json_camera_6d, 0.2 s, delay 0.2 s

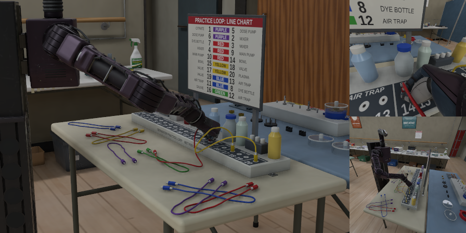R 133 77 1751, 1 64 77, 99 10 -10, 1, tips 11 29 104, 15 46 105, 6 38 53, -9 36 47, -18 35 42. Base. Camera 526, 0 -97 -22
{"arm": {"position": [0.133, 0.077, 1.751], "rotation": [0.135, -0.760, 0.636, 0.991, 0.095, -0.097], "gripper": 0.001, "thumb": [0.011, 0.029, 0.104], "index": [0.015, 0.046, 0.105], "middle": [0.006, 0.038, 0.053], "ring": [-0.009, 0.036, 0.047], "little": [-0.018, 0.035, 0.042]}, "base": [0.000, 0.000, 0.000]}

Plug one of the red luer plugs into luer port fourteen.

{"arm": {"position": [0.133, 0.084, 1.751], "rotation": [0.167, -0.746, 0.644, 0.986, 0.147, -0.086], "gripper": 0.000, "thumb": [0.017, 0.061, 0.088], "index": [0.019, 0.017, 0.088], "middle": [0.006, 0.038, 0.052], "ring": [-0.009, 0.036, 0.046], "little": [-0.018, 0.034, 0.043]}, "base": [0.000, 0.000, 0.000]}
